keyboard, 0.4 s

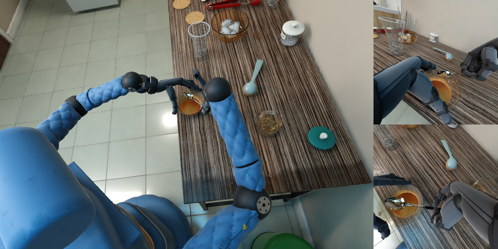R -6 673 383, -51 86 -3, 75 46 48, 0, tips 17 35 107, 24 52 109, 6 44 65, -13 42 58. L -83 692 453, 59 64 -49, -64 1 -77, 96, tips 17 30 111, 29 -107 123, 6 -105 125, -17 -101 121. Camera 741, -11 89 44, 99 13 0

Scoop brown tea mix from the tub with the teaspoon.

L> thumb 1 0 0
